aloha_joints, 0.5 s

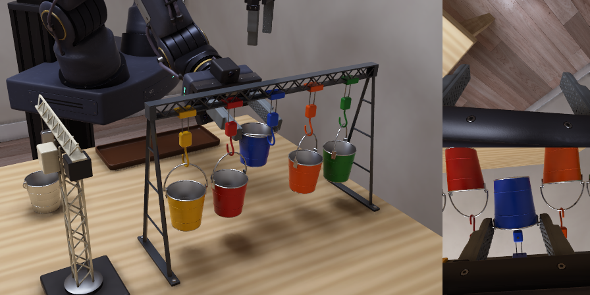R joints 16 30 -14 109 20 -48 -22, 560 -517 141, 74 -63 -24, 64 76 -1, 56. L joints -42 42 -4 80 -14 71 45, 442 -63 157, 0 0 -100, 0 100 0, 110. Torso joints 444. Camera 724 -1144 426, -29 85 -44, 94 33 2
[-0.729, 0.737, -0.069, 1.397, -0.239, 1.240, 0.778, 1.00, 0.272, 0.520, -0.236, 1.911, 0.346, -0.836, -0.384, 0.51, 0.444]

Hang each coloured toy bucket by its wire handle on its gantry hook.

[-0.729, 0.737, -0.069, 1.397, -0.239, 1.240, 0.778, 1.00, 0.266, 0.543, -0.261, 1.832, 0.439, -0.640, -0.453, 0.48, 0.444]
